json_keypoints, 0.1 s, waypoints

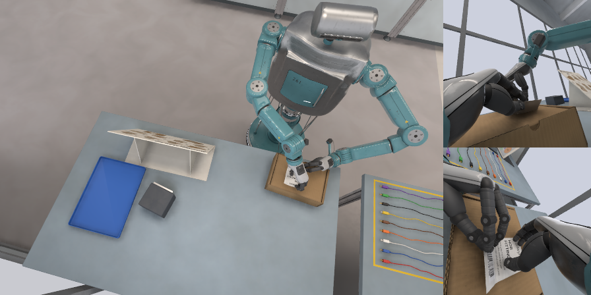R 561 155 955, 0 0 -100, 59 81 0, 41, tips 15 18 124, 21 74 125, 4 73 124. L 495 160 972, 51 -77 -39, -64 -3 -77, 0, tips 12 -39 124, 23 -50 125, 5 -53 125. Base. Camera 1017 -21 2056, -36 -16 -92, -48 88 3
{"right": {"points": [560.8, 154.8, 1075.4, 543.2, 130.4, 955.3, 579.1, 180.0, 955.6], "thumb": [14.8, 17.6, 124.2], "index": [21.3, 74.5, 125.0], "middle": [4.1, 73.2, 123.9]}, "left": {"points": [434.0, 251.8, 1019.5, 488.5, 159.4, 964.7, 501.3, 160.0, 980.1], "thumb": [12.4, -38.8, 124.0], "index": [23.1, -49.6, 125.3], "middle": [4.8, -52.7, 124.9]}, "base": [0.0, 0.0, 0.000]}

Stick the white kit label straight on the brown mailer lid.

{"right": {"points": [561.4, 152.9, 1065.0, 545.4, 131.5, 945.0, 576.5, 174.6, 944.9], "thumb": [15.8, 25.6, 123.2], "index": [21.3, 70.5, 125.0], "middle": [4.3, 73.9, 125.2]}, "left": {"points": [434.0, 251.7, 1021.7, 488.5, 159.0, 967.5, 501.2, 159.6, 983.0], "thumb": [15.4, -38.8, 123.0], "index": [23.1, -52.6, 125.3], "middle": [4.8, -55.7, 124.9]}, "base": [-0.4, 0.1, 0.001]}
